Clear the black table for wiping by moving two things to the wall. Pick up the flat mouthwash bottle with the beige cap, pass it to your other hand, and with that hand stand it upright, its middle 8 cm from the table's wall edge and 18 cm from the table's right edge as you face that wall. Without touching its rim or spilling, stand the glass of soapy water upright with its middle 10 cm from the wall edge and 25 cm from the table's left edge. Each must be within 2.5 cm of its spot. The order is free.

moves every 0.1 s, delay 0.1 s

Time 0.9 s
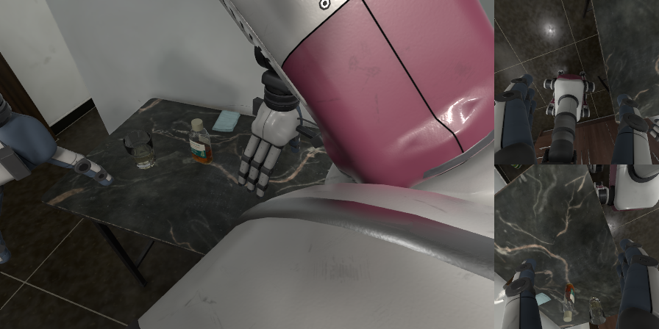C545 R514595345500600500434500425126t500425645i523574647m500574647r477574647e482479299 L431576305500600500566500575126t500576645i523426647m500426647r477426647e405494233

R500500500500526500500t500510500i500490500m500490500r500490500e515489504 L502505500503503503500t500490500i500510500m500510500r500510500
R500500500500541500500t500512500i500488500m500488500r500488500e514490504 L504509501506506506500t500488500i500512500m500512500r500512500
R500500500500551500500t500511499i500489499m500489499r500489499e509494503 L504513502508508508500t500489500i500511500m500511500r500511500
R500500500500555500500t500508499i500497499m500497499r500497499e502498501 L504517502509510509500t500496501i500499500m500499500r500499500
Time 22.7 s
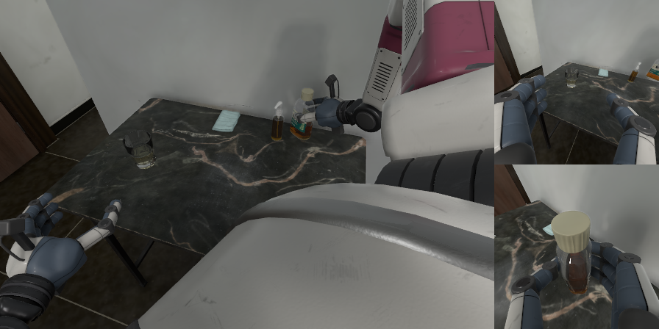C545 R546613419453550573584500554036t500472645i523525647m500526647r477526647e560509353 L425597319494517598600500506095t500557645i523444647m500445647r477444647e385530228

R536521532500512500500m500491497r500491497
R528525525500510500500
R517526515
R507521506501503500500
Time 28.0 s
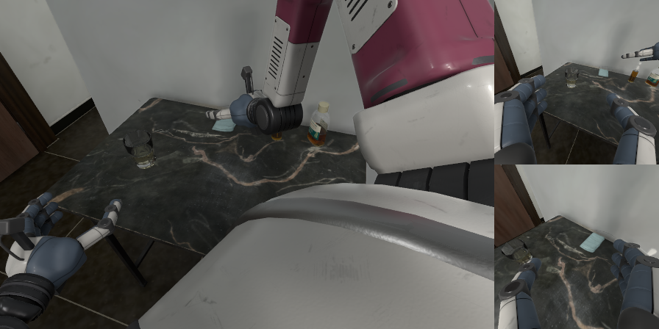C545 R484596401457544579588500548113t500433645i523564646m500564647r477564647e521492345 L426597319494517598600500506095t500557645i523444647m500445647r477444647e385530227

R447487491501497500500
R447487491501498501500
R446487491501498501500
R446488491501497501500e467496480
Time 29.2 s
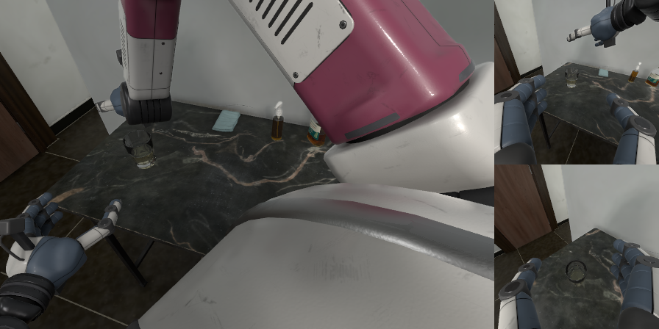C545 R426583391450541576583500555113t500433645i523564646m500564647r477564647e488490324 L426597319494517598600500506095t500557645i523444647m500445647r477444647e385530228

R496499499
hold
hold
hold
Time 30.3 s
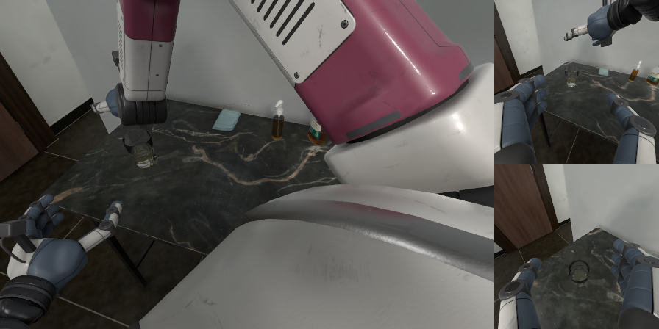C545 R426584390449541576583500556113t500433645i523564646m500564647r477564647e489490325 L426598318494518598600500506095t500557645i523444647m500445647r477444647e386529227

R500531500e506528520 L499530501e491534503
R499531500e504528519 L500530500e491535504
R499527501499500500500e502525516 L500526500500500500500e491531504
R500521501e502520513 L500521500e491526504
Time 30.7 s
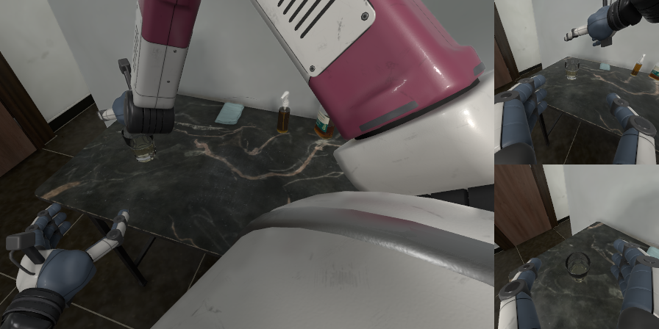C545 R430587387450542576583499556113t500433645i523564646m500564647r477564647e495491329 L430600315494518598600499506095t500557645i523444647m500445647r477444647e386533225

R500520500e502519513 L500520500e491525504
R500520500e501519513 L500519500500500499500e490525505
R499522500e500520514 L499521501e489527506
R500522500e501521515 L500522500e488530507
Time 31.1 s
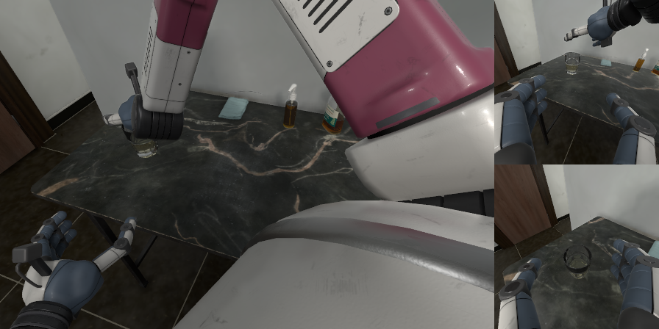C545 R434587383450542575583500556113t500433645i523564646m500564647r477564647e500491331 L434600311494518598600498506095t500557645i523444647m500445647r477444647e387536223

R500521500e502521516 L500522500e488531507
R500518500e503519516 L500519500e488529507
R500516500e504519516 L500516500500500501500e488528507
R501512500501500501500e506516515 L500512500501500501500e487526507
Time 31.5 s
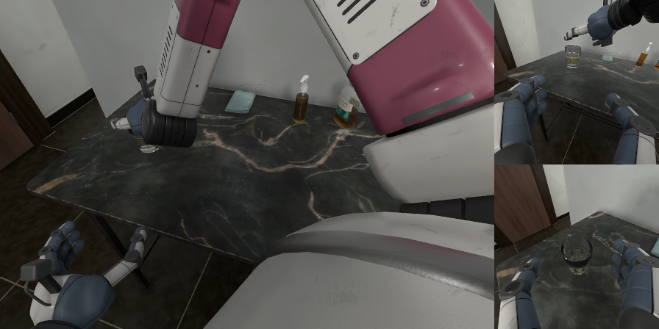C545 R441586377450542575583500556113t500433645i523564646m500564647r477564647e507490332 L441599305494518598600499506095t500557645i523444647m500445647r477444647e388538220

R500504500e509512513 L500507500501500501500e489520506
R500497500501500501500e509505508 L500500500501500501500e494509502
hold
R501499499
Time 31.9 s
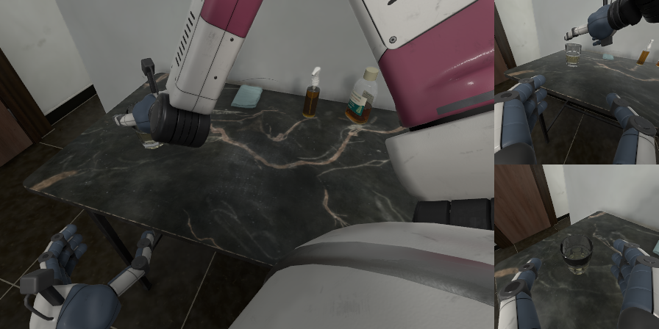C545 R446580373449541576583500555113t500433645i523564646m500564647r477564647e516488333 L445594301494517598600500506095t500557645i523444647m500445647r477444647e388539218

L500503500
hold
Rt500501500
R500505500
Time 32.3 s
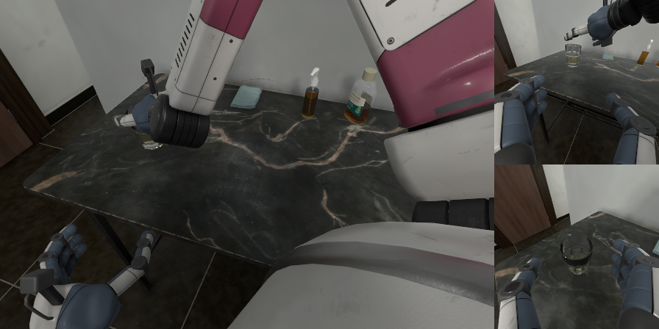C545 R446581373449541576583500556113t500433645i523564646m500564647r477564647e515488333 L445595301494517598600500506095t500557645i523444647m500445647r477444647e389540218

R498513502
R495524506
R494533509
R491540514
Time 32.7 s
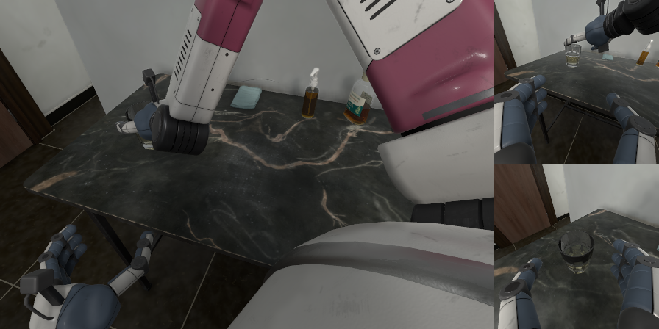C545 R444588375449541576583500555112t500434646i523564646m500564647r477564647e513492335 L445595301494517598600500506095t500557645i523444647m500445647r477444647e389540218

R487542519t500501500i500497501m500499500r500499500
R486535521i500498501m500500499
R487524521t500507501i500495501m500497501r500496501
R489514518t500504500i500496500m500496500r500496500
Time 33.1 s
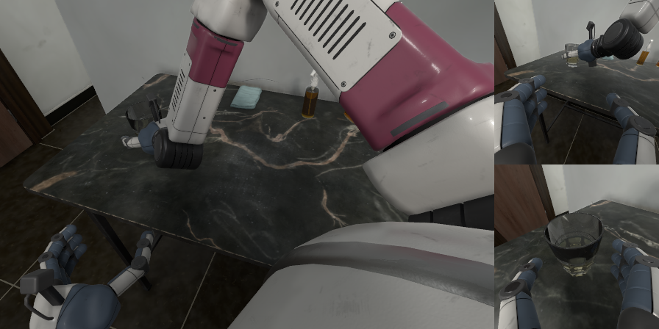C545 R439603382449541576583500555110t500435646i523562647m500563647r477563647e506507340 L445595301494517598600500506095t500557645i523444647m500445647r477444647e389540218

R491509513t500503499m500495500r500496500
R495505507t500501499i500497499r500497499
Rt500501499i500496499m500496499r500496499
Rt500502500i500497500m500496500r500496500
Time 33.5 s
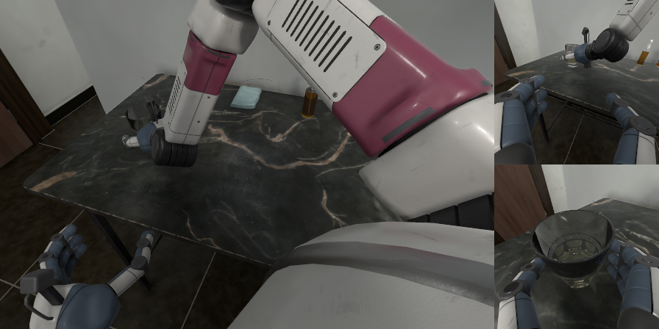C545 R436606387449541576583500556101t500439645i523557647m500558647r477558647e504512341 L445595301494517598600500506095t500557645i523444647m500445647r477444647e389540218

R500501500t500503500i500496500m500496500r500495500
Rt500504500i500494500m500495500r500494500
Rt500504500m500495500
Rt500504500i500495500m500495500r500495500
Rt500504500i500494500m500495500r500494500
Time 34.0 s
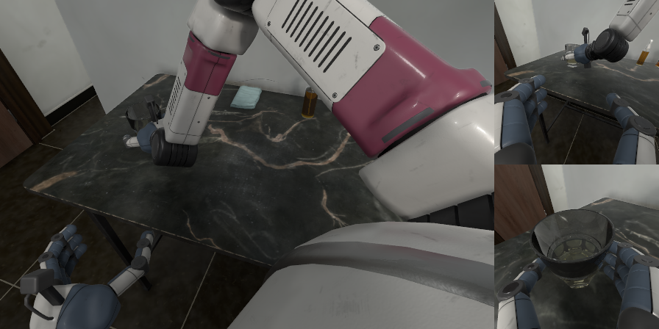C545 R436606387449541576583500556090t500443645i523550646m500551647r477551646e503513341 L445595301494517598600500506095t500557645i523444647m500445647r477444647e389540218

Rt500504500i500494500m500495500
Rt500505500i500495500m500495500r500494500
Rt500505500i500495500m500495500r500495500
Rt500505500i500495500m500495500r500495500
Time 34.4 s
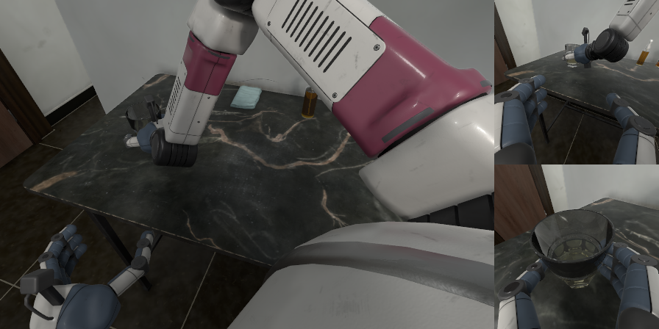C545 R436606387449541576583500556081t500447645i523544646m500546647r477545646e503513341 L445595301494517598600500506095t500557645i523444647m500445647r477444647e389540218

Rt500505500i500495500m500495500r500495500
Rt500505500i500500501m500495500r500495500
R500500500t500505500m500495500r500495500
Rt500505500i500501500m500495500r500495500
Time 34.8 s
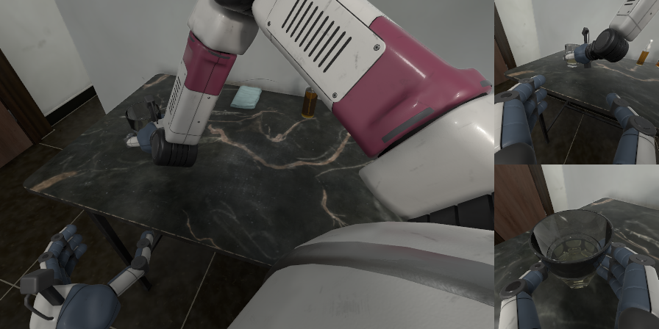C545 R436606387449541576583500556070t500452645i523542647m500540647r477539646e503513341 L445595301494517598600500506095t500557645i523444647m500445647r477444647e389540218

Rt500505500m500501500r500495500
Rt500499500m500501500r500495500
Rt500502500i500499500m500498500r500499500
Rt500511499i500495499m500494499r500496499
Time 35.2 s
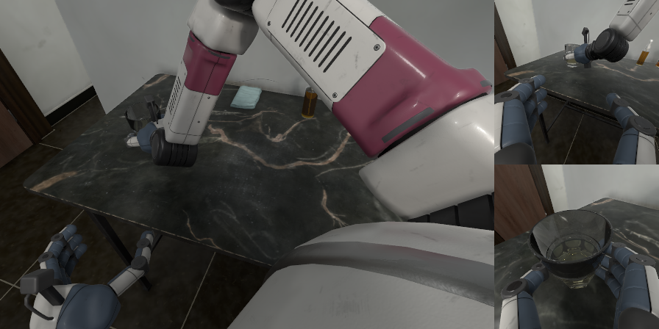C545 R436606387449541576583500556069t500454645i523542647m500540647r477535647e503513341 L445595301494517598600500506095t500557645i523444647m500445647r477444647e389540218

Rt500519498i500491499m500490499r500492499
Rt500522497i500490499m500489499r500490499
Rt500522496i500490499m500488498r500488498
Ri500490499m500487498
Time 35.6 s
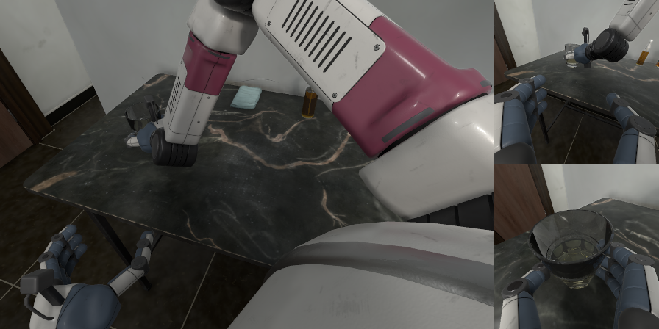C545 R436606387449541576583500556064t500456645i523540646m500539646r477535646e503513341 L445595301494517598600500506095t500557645i523444647m500445647r477444647e389540218

hold
Rt500521497
hold
R500498500
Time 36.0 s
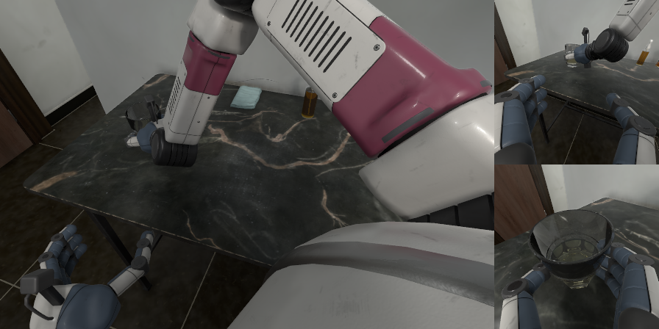C545 R436606387449541576583500556064t500457645i523540646m500539646r477535646e503513341 L445595301494517598600500506095t500557645i523444647m500445647r477444647e389540218

R500494500
R501487501
R502479503
R504475508501501500500
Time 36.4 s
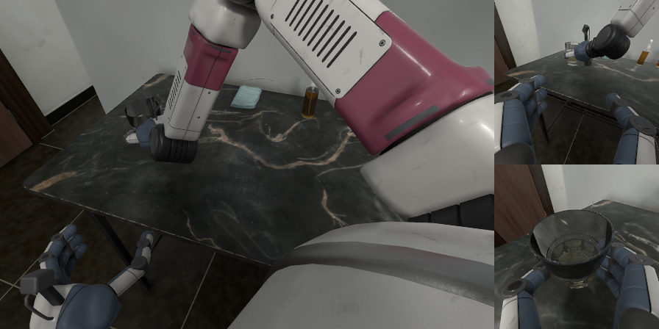C545 R436603388449541576583500556064t500457645i523540646m500539646r477535646e504511341 L445595301494517598600500506095t500557645i523444647m500445647r477444647e389540218

R509476518501503500500
R514480529500505500500
R518486539500506501500e512494503
R520492544500507500500e511500505
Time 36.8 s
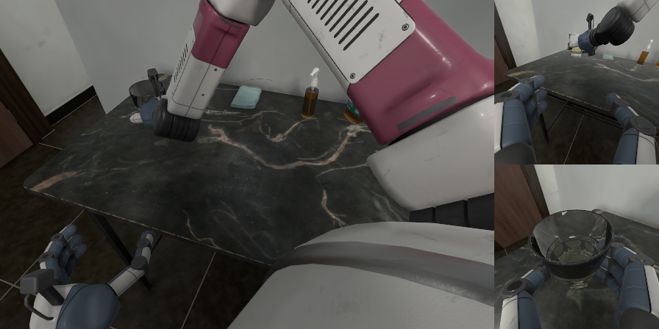C545 R440594397453541578586500551064t500457645i523540646m500539646r477535646e510504341 L445595301494517598600500506095t500557645i523444647m500445647r477444647e389540218

R520496545500507500500e510505507
R521498545500508500500
R521497544500508500500
R521496544500507500500
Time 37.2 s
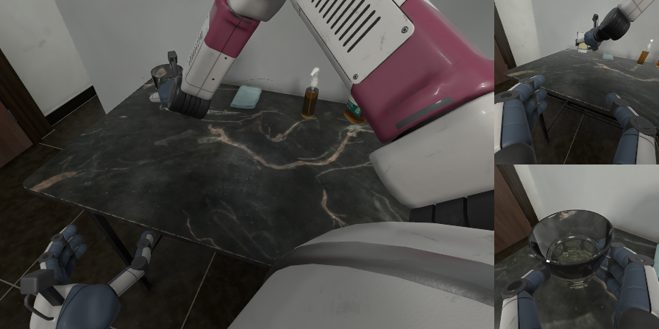C545 R449593416462541583591500542064t500457645i523540646m500539646r477535646e514506343 L445595301494517598600500506095t500557645i523444647m500445647r477444647e389540218

R521497544501507500500
R521499545501507500500
R520499544500507500500
R519502541500507500500
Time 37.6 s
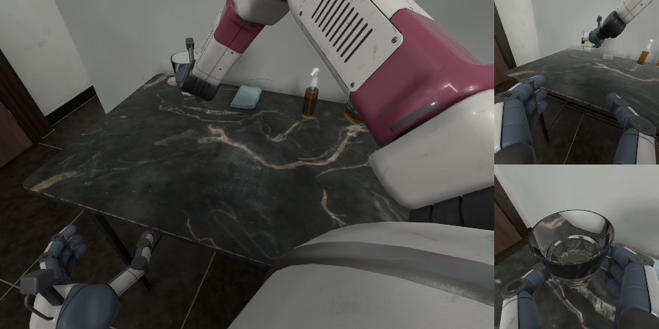C545 R459592437471541587595500532064t500457645i523540646m500539646r477535646e516512347 L445595301494517598600500506095t500557645i523444647m500445647r477444647e389540218

R517508535500506500500
R512514527501505500500
R507517516
R503517506
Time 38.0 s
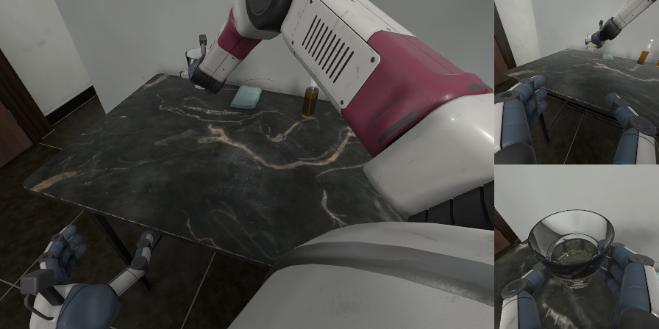C545 R464597449477541589597500525064t500457645i523540646m500539646r477535646e514522349 L445595301494517598600500506095t500557645i523444647m500445647r477444647e389540218

R501512501
R500507499
hold
hold
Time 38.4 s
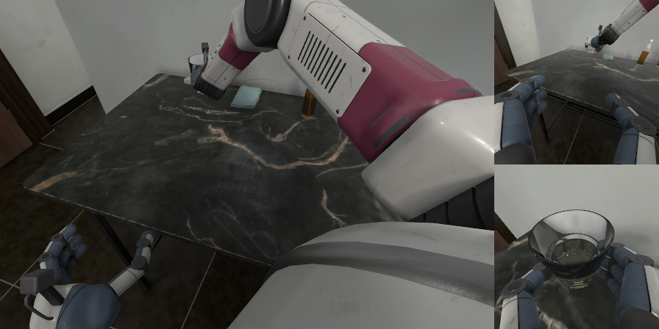C545 R465601450477540589597500525064t500457645i523540646m500539646r477535646e514526349 L445595301494517598600500506095t500557645i523444647m500445647r477444647e389540218

R500504499
R500508500
R500510500
R500508500
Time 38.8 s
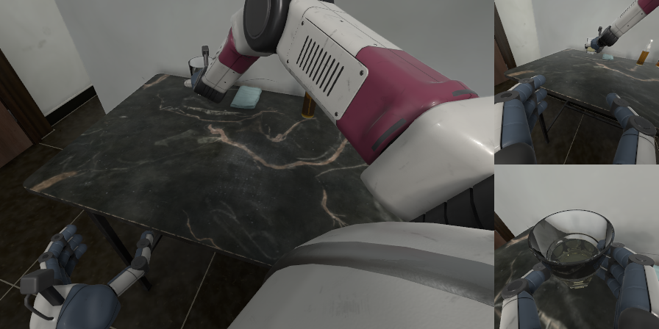C545 R465603450477540589597500525064t500457645i523540646m500539646r477535646e513527349 L445595301494517598600500506095t500557645i523444647m500445647r477444647e389540218

R500506499
R500506499t500516498i500492500m500490499r500491499
Rt500505500i500497500m500497500r500497500
Rt500499500i500501500m500501500r500501500
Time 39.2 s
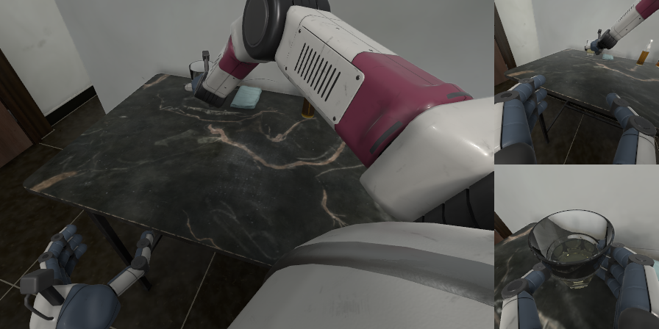C545 R465606450477540589597500525065t500456645i523540647m500539647r477536647e513530350 L445595301494517598600500506095t500557645i523444647m500445647r477444647e389540218

Rt500498500i500502500m500502500r500502500
Rt500497500i500503500m500503500r500503500
R500500500t500496500i500504500m500504500r500504500
Rt500492500i500507500m500508500r500512500
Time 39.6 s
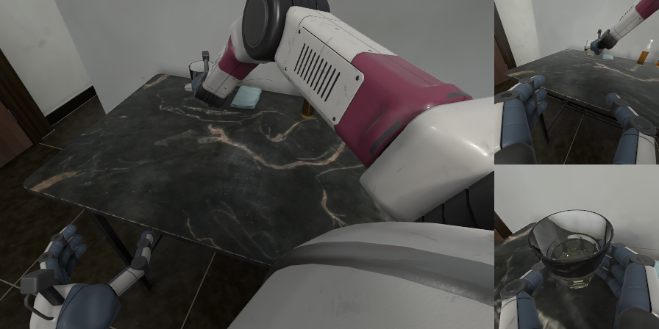C545 R464606450477540589597500525070t500454645i523542647m500541647r477538647e513530350 L445595301494517598600500506095t500557645i523444647m500445647r477444647e389540218

Rt500495500
Rt500498500
hold
Rt500498500i500503500m500504500r500504500
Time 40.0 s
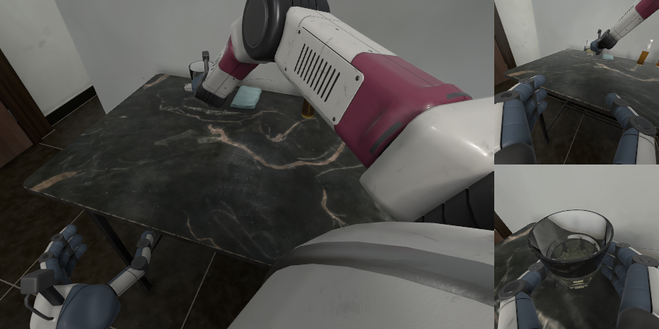C545 R464606450477540589597500525082t500449645i523549647m500548647r477549647e513530350 L445595301494517598600500506095t500557645i523444647m500445647r477444647e389540218

Rt500490500i500512500m500512500r500511500
Rt500489500i500512500m500512500r500512500
R500499500
Rt500495500
Rr500501500
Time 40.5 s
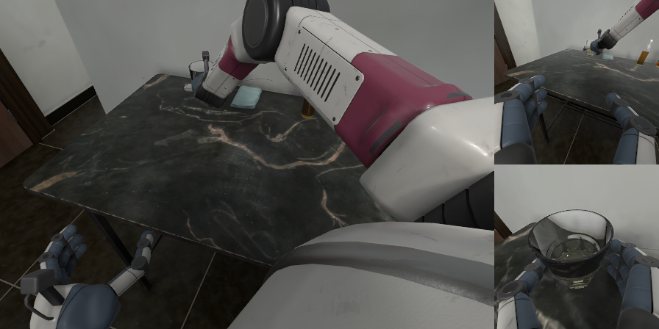C545 R464606450477540589597500525103t500439645i523560647m500560647r477560647e513530350 L445595301494517598600500506095t500557645i523444647m500445647r477444647e389540218

hold
hold
hold
hold
R502498493
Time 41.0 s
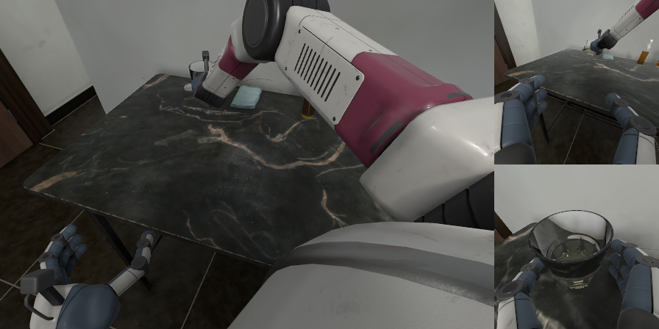C545 R465606450477540589597500525105t500437645i523561647m500561647r477561647e513530350 L445595301494517598600500506095t500557645i523444647m500445647r477444647e389540218

R504495484499500500500
R507488472
R510483464499501500500
R510476459e514457493
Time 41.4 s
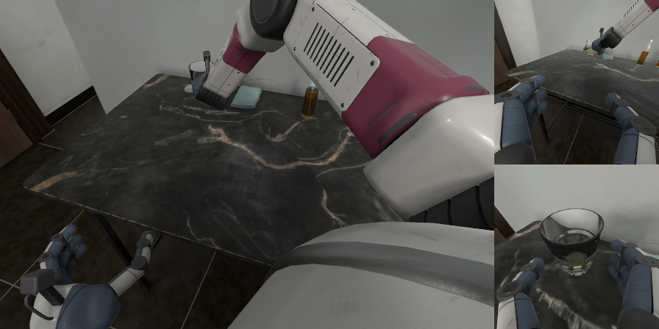C545 R467603441477541588597500525106t500437645i523561647m500561647r477561647e516523350 L445595301494517598600500506095t500557645i523444647m500445647r477444647e389540218

R510472459e513457490
R509473466e510463489
R507478476e508473491
R504486487e506483494
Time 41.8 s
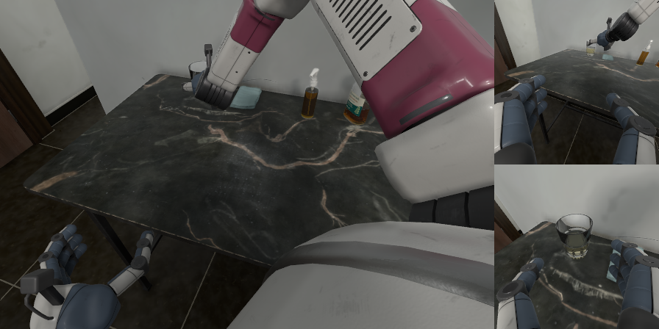C545 R470592426478541588597500524106t500437645i523561647m500561647r477561647e521506346 L445595301494517598600500506095t500557645i523444647m500445647r477444647e388540218

R501492493
hold
hold
hold
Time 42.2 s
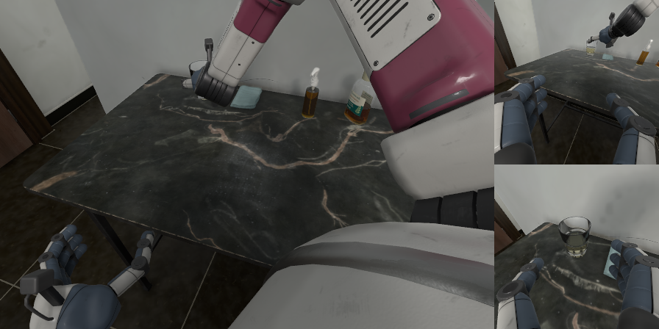C545 R471589423478541588597500524106t500437645i523561647m500561647r477561647e523501344 L446595301494517598600500506095t500557645i523444647m500445647r477444647e389540218

R500500500
hold
hold
hold
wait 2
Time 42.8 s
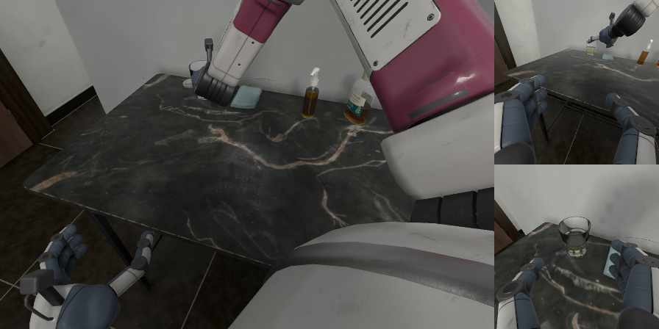C545 R471589423478541588597500524106t500437645i523561647m500561647r477561647e523501344 L446595301494517598600500506095t500557645i523444647m500445647r477444647e389540218

hold
hold
hold
hold
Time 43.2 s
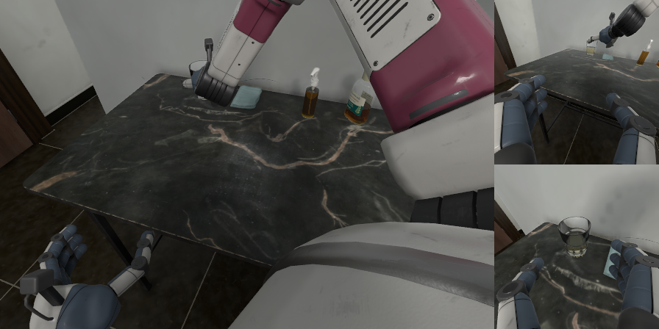C545 R471589423478541588597500524106t500437645i523561647m500561647r477561647e523501344 L446595301494517598600500506095t500557645i523444647m500445647r477444647e389540218

hold
hold
hold
hold
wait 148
done
